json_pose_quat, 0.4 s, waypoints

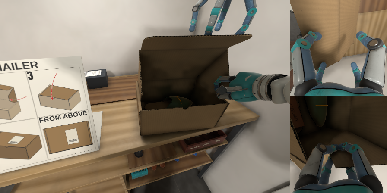R 560 -71 959, 74 46 -49, 67 -41 62, 2, tips 0 -8 122, 8 0 122, 0 7 122, -7 0 123. L 540 4 1129, 10 5 -99, 23 97 7, 99, tips 0 56 124, 55 0 123, 0 -56 123, -55 0 123. Base. Head 24 36. Camera 156 36 1154, 74 33 -59, 41 -91 0
{"right": {"position": [0.560, -0.071, 0.959], "rotation": [0.059, 0.675, 0.540, 0.499], "gripper": 0.002, "thumb": [0.000, -0.008, 0.122], "index": [0.008, 0.000, 0.122], "middle": [0.000, 0.007, 0.122], "ring": [-0.007, 0.000, 0.123]}, "left": {"position": [0.540, 0.004, 1.129], "rotation": [0.047, 0.118, 0.991, 0.032], "gripper": 0.099, "thumb": [0.000, 0.056, 0.124], "index": [0.055, 0.000, 0.123], "middle": [0.000, -0.056, 0.123], "ring": [-0.055, 0.000, 0.123]}, "base": [0.000, 0.000, 0.000], "head": [0.418, 0.628]}

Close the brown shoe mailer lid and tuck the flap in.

{"right": {"position": [0.561, -0.071, 0.962], "rotation": [0.059, 0.674, 0.539, 0.501], "gripper": 0.000, "thumb": [0.000, 0.010, 0.108], "index": [-0.020, 0.003, 0.101], "middle": [0.000, -0.020, 0.100], "ring": [0.021, 0.003, 0.100]}, "left": {"position": [0.535, 0.001, 1.111], "rotation": [0.050, 0.118, 0.991, 0.033], "index": [0.058, 0.000, 0.123], "ring": [-0.056, 0.000, 0.123]}, "base": [0.000, 0.000, -0.001]}
